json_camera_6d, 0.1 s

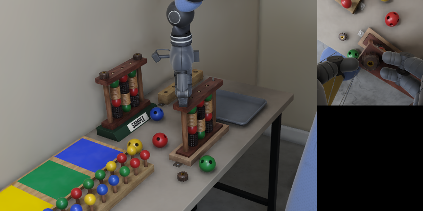R 74 -18 1395, 6 89 46, 6 -46 88, 37, tips 0 -30 158, 15 29 160, -15 29 160. Base. Camera 840, -7 -89 -46
{"arm": {"position": [0.074, -0.018, 1.395], "rotation": [-0.997, 0.025, 0.075, 0.055, -0.463, 0.885], "gripper": 0.037, "thumb": [0.000, -0.030, 0.158], "index": [0.015, 0.029, 0.160], "middle": [-0.015, 0.029, 0.160]}, "base": [0.000, 0.000, 0.000]}

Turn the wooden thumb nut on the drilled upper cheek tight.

{"arm": {"position": [0.075, -0.017, 1.395], "rotation": [-0.930, 0.217, -0.297, -0.363, -0.413, 0.835], "gripper": 0.037, "thumb": [0.000, -0.030, 0.158], "index": [0.015, 0.029, 0.160], "middle": [-0.015, 0.030, 0.160]}, "base": [0.000, 0.000, 0.000]}
